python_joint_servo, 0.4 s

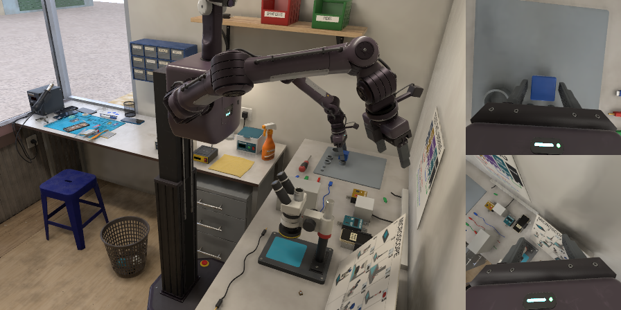R joints 127 31 -119 61 -67 37 -94, 678 -213 496, 35 31 -89, 68 -74 0, 76. L joints 75 68 -120 51 -28 23 -91, 495 639 59, 34 -1 -94, -3 -100 0, 64. Torso joints 829. Base. Camera 632 -1124 904, -35 82 -46, 91 41 3
right.servo_j([2.223, 0.537, -2.077, 1.065, -1.174, 0.653, -1.649])
right.gripper.move(0.076)
left.servo_j([1.306, 1.192, -2.096, 0.890, -0.488, 0.407, -1.597])
left.gripper.move(0.064)
torso.move(0.829)
base.move(0.000, 0.000, 0.000)

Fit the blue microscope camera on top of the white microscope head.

right.servo_j([2.224, 0.538, -2.077, 1.067, -1.174, 0.652, -1.648])
left.servo_j([1.277, 1.169, -2.091, 0.859, -0.465, 0.417, -1.583])
